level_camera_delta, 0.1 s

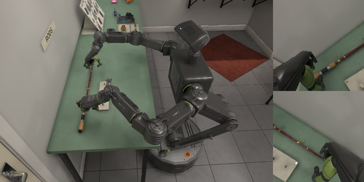R -285 856 1017, 22 96 -17, -97 20 -11, 29, tips 16 16 107, 16 78 107, 7 43 74, -10 40 66, -22 39 59. L -270 852 661, -26 97 3, 97 26 1, 30, tips 16 -16 107, 16 -78 107, 6 -43 74, -10 -40 66, -22 -39 60. Base. Camera 1741, 0 73 68, 100 -1 0

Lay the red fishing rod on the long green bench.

done
